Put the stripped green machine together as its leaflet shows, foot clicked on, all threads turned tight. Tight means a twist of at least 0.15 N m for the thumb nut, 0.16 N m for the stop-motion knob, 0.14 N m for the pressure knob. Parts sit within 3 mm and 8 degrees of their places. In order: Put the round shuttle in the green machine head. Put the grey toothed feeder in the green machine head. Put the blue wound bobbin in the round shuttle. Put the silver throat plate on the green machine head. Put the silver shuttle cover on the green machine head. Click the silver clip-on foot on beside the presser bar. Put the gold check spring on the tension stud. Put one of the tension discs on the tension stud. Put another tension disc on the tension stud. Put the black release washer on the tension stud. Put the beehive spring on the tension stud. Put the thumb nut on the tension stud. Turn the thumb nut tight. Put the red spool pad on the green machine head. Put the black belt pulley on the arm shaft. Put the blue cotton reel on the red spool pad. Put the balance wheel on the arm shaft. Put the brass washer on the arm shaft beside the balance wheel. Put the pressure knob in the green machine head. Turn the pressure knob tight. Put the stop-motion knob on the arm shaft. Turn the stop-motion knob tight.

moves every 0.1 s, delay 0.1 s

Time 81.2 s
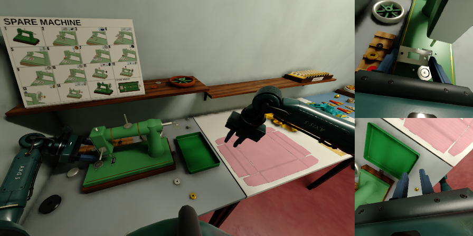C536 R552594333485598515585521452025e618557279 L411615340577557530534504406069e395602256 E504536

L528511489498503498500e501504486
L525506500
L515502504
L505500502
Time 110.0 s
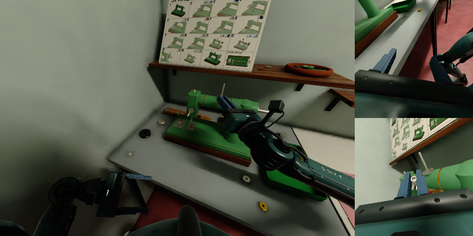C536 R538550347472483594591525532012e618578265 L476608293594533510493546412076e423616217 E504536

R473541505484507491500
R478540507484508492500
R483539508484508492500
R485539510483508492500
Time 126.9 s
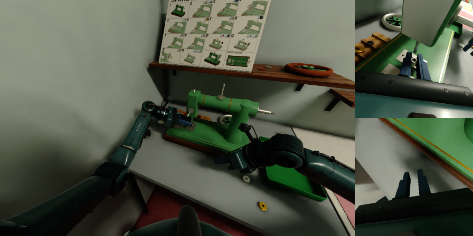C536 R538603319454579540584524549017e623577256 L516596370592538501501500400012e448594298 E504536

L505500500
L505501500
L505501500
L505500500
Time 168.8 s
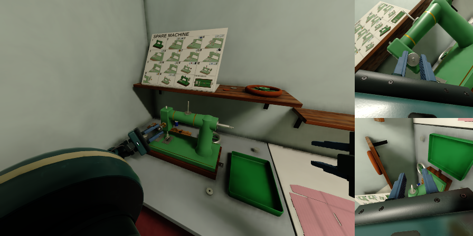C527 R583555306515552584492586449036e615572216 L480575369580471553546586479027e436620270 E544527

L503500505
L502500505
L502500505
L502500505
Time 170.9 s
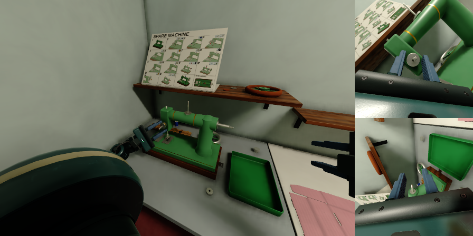C527 R583555306515552584492586449036e615572216 L483575374580470553546586479037e437620276 E544527

L476509496494496502500
L477511517489492503500
L477512534486490504500
L476513542485489503500
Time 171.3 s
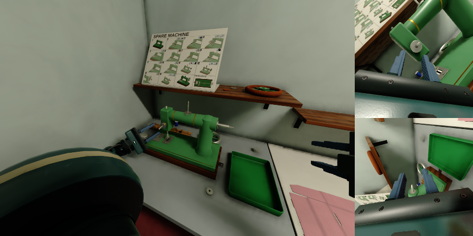C527 R583555306515552584492586449036e615572216 L473579375576479562545585473037e432619271 E544527

L478513546485489502500
L480514547484488500500
L482515547483488499500e481485529
L484516544483489498500
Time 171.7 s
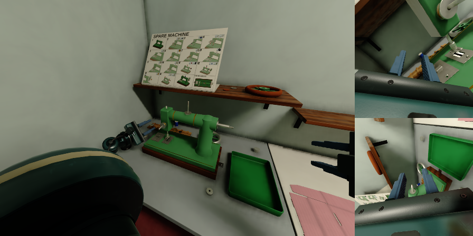C527 R583555306515552584492586449036e615572216 L465584392567494574548580464037e422613281 E544527

L486517541483489498500
L487517538484490497500
L488517535484490496500
L490517532483490495505
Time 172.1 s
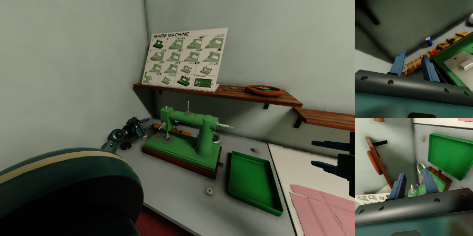C527 R583555306515552584492586449036e615572216 L458590410555510583557568454037e416606293 E544527

L491515529483490495500
L492514527483490495500
L493513524483491495500
L494511522483491495500
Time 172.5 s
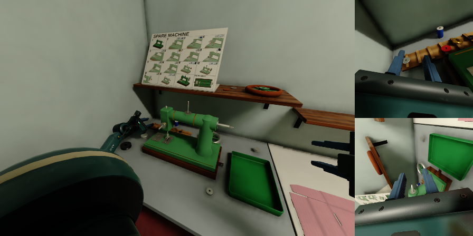C527 R583555306515552584492586449036e615572216 L454597424543529585570549447042e417602304 E544527

L495510520484491494500
L496509519484491494500
L496508517483491495500e510487524
L497507515483491495500
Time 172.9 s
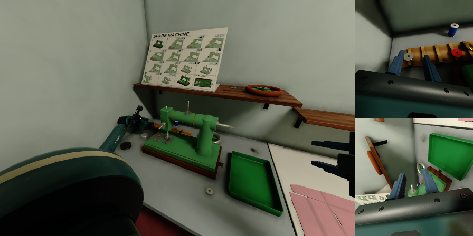C527 R583555306515552584492586449036e615572216 L452601432536546581580530448042e420597314 E544527

L498507514483492495500
L498507512484492495500
L499505510485492495500
L500505508486493496500
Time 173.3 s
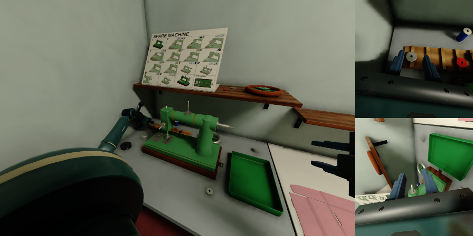C527 R583555306515552584492586449036e615572216 L450604438531562572588511453042e424590325 E544527

L500505507489495497500
L500507505493496498500
L501505503
hold
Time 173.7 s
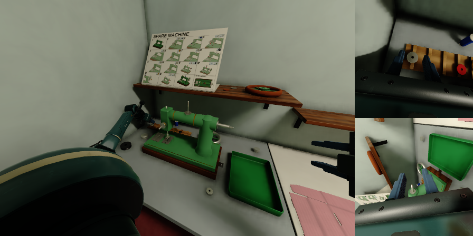C527 R583555306515552584492586449036e615572216 L450606440529570565591501459042e428585331 E544527

L500500500500500500500
hold
L500501500
L501505502
L502509505500500499500
L502511506
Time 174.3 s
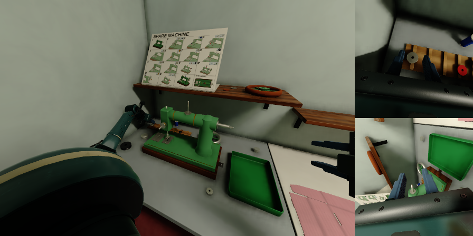C527 R583555306515552584492586449036e615572216 L450607441529571565591501459042e429585332 E544527

L502510504
L502508503
L501506502
L500504501
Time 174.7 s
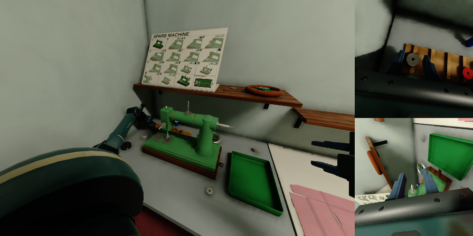C527 R583555306515552584492586449036e615572216 L451612443529570565591500459042e431585333 E544527

hold
hold
L500500500500500500477
hold
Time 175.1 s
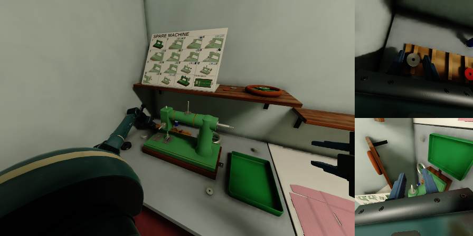C527 R583555306515552584492586449036e615572216 L451613443529570565591500459042e432585333 E544527

hold
hold
hold
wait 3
L499487497
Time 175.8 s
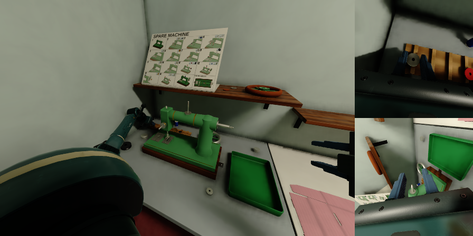C527 R583555306515552584492586449036e615572216 L451613443529570565591500459029e432585333 E544527

L498476493502501501500
L500476487507504502500e485509486
L504485482513506502500
L506491479516507502500
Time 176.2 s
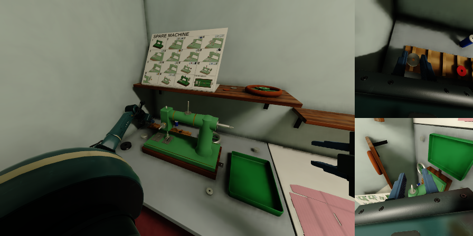C527 R583555306515552584492586449036e615572216 L451605440530568567590503457029e428586330 E544527

L506490476517508503500
L506490474517509503500
L507490472517509503500
L507490470517509503500
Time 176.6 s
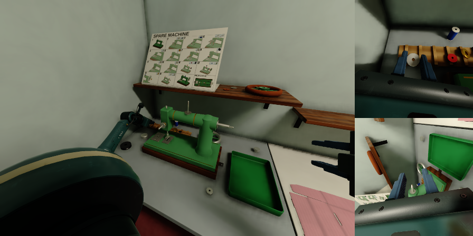C527 R583554306515552584492586449036e615572216 L454601430536552578584518450029e421596317 E544527

L507489469517508503500
L507489468516508503500
L508488466516509503500
L508487465517509502500
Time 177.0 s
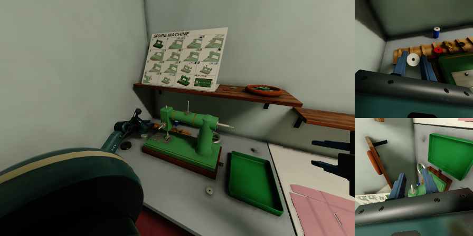C527 R583554306515552584492586449036e615572216 L457596417543534584577535446029e418604302 E544527

L508487464517509502500e494508464
L509487463517510503500e495505464
L510487463517510503500e495503466
L510486462517509503500e498504466
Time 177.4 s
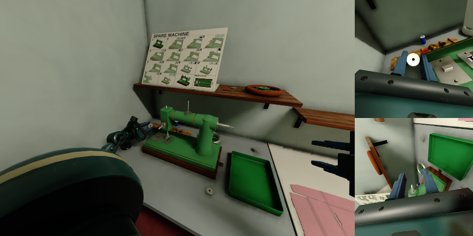C527 R583554306515552584492586449036e615572216 L460592404552517584569549447029e415607286 E544527

L510486461516509503500e505507468
L510486462516510502500
L510487462517510502500
L509487464517510502500
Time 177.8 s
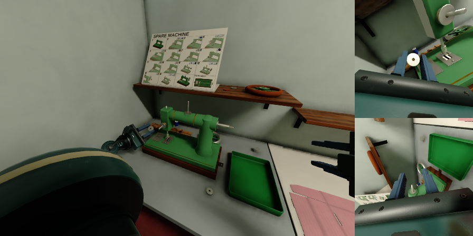C527 R583555306515552584492586449036e615572216 L465586385564499577559566453029e417610272 E544527

L509488465517511501500
L509489468517511500500
L509489470517511500500
L511489474516511500500
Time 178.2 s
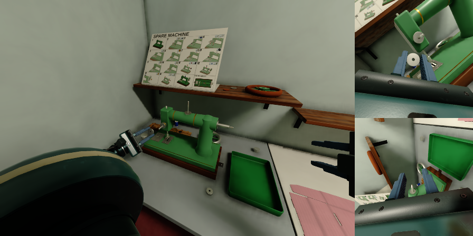C527 R583555306515552584492586449036e615572216 L468581372573484567552576461029e427616263 E544527

L512489479516511500500
L513491485515510499500
L514492491513509499500
L513495501508506499500
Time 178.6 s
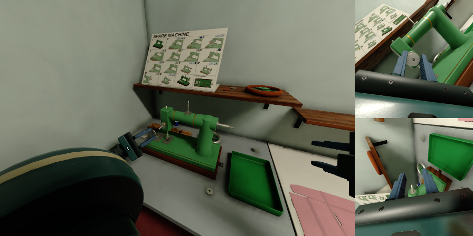C527 R583555306515552584492586449036e615572216 L473576361582469547547584474029e434619264 E544527

L511497508504504500500
L506499508
hold
hold
